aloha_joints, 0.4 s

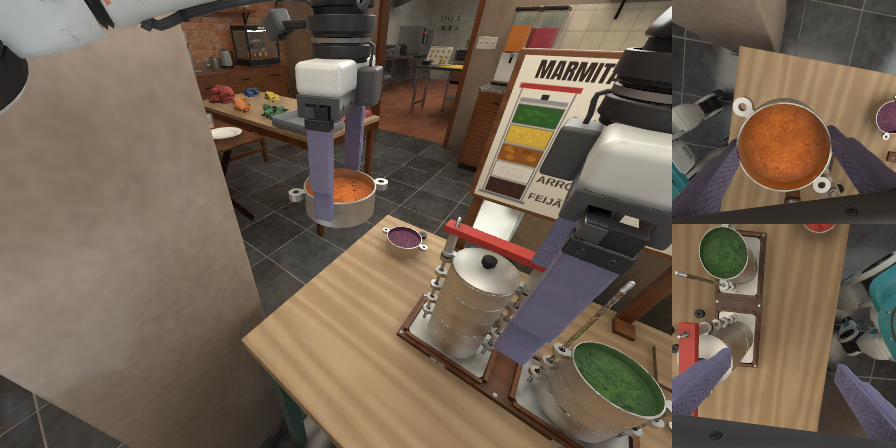R joints -19 137 50 120 -42 84 9, 317 -197 339, 0 0 -100, -73 68 0, 128. L joints 122 2 -99 58 -59 100 -54, 489 -5 359, 0 0 -100, 93 -37 0, 103. Torso joints 367. Base. Head 0 37. Camera 157 1 550, 80 0 -61, 0 -100 0
[2.128, 0.030, -1.723, 1.017, -1.025, 1.754, -0.951, 0.80, -0.328, 2.399, 0.877, 2.094, -0.724, 1.469, 0.162, 1.00, 0.367, 0.000, 0.000, 0.000, -0.002, 0.650]

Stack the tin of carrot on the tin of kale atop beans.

[2.129, 0.031, -1.722, 1.022, -1.025, 1.752, -0.947, 0.73, -0.328, 2.398, 0.876, 2.094, -0.725, 1.470, 0.162, 1.00, 0.367, 0.012, -0.001, -0.235, -0.002, 0.650]
